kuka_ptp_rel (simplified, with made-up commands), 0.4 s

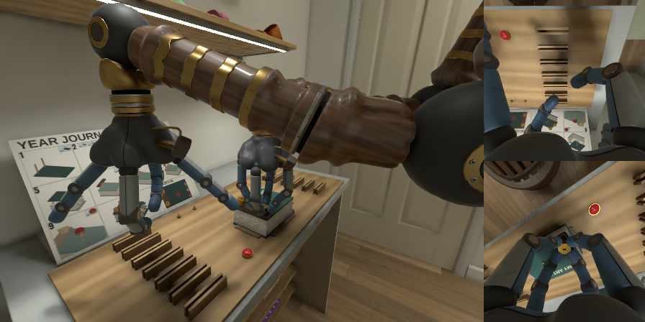R joints 0 14 -43 92 10 -103 30, 517 74 893, 0 0 -100, 97 25 0, 19, tips 0 -20 179, 20 -1 179, 1 19 179, -19 1 178. L joints -18 11 33 103 -7 -112 -62, 586 334 956, -1 0 -100, -71 71 1, 38, tips 0 29 163, 146 0 158, 0 -29 163, -146 0 157. Torso joints 577. Base. Camera 249 504 1168, 59 -75 -30, -79 -61 -1

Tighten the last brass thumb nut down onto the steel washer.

R: PTP_REL {A1 -0.75, A2 -0.48, A3 1.19, A4 0.33, A5 -0.75, A6 0.09, A7 6.46}
R: GRIP(4.2)
L: GRIP(37.5)
